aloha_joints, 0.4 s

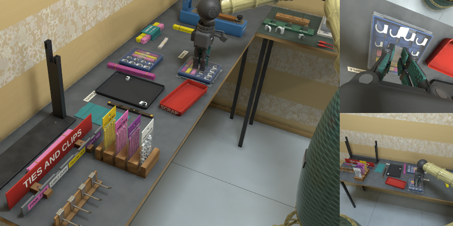R joints 143 66 37 115 -74 -80 43, 631 -420 45, 1 0 -100, 9 100 0, 18. Torso joints 432. Base. Camera 343 949 841, 22 -77 -60, -94 -33 8
[2.497, 1.144, 0.649, 2.006, -1.285, -1.389, 0.758, 0.16, 0.432, 0.000, 0.000, 0.000]

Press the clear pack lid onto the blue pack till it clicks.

[2.494, 1.141, 0.644, 2.008, -1.289, -1.384, 0.761, 0.12, 0.433, 0.000, 0.000, 0.000]
